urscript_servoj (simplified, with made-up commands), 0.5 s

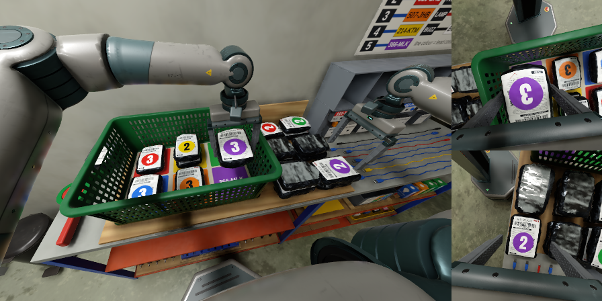R joints 102 100 -90 118 -82 99 -64, 359 -573 184, 1 8 -100, 100 -10 0, 128. L joints 107 -3 -93 96 -73 82 88, 461 -169 227, -1 -4 -100, 17 98 -4, 120. Torso joints 629. Base. Head -18 46. Camera 130 -29 595, 66 -22 -72, -31 -95 0
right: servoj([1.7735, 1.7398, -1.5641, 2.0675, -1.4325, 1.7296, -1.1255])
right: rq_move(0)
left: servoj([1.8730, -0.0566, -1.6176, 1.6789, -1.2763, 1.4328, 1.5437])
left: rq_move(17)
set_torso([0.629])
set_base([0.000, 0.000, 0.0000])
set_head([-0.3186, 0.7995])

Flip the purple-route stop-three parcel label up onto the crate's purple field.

right: servoj([1.7301, 1.7547, -1.5908, 2.1044, -1.5299, 1.6990, -1.1198])
left: servoj([1.7226, -0.1028, -1.7938, 1.7022, -1.4540, 1.3145, 1.6544])
left: rq_move(37)
set_base([0.000, 0.000, 0.0002])
set_head([-0.3162, 0.8000])
